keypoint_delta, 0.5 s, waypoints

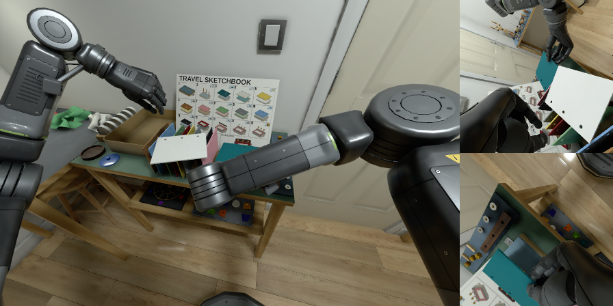R 30 355 326, 21 15 97, 11 98 -17, 0, tips 15 39 124, 21 53 126, 5 51 124, -12 48 122, -28 50 109. L -221 219 424, 9 91 41, -98 0 21, 1, tips 15 -35 125, 16 -58 126, 7 -44 74, -10 -41 66, -22 -39 60. Base. Head 4 33. Camera 1259, -1 68 73, 100 1 0

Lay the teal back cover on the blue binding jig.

R498510499503500500503500500t500517493i499487495m500498499r500498499l500501500 L500500501t500499500i500500500m500500500r500500499l500500500 B500501500
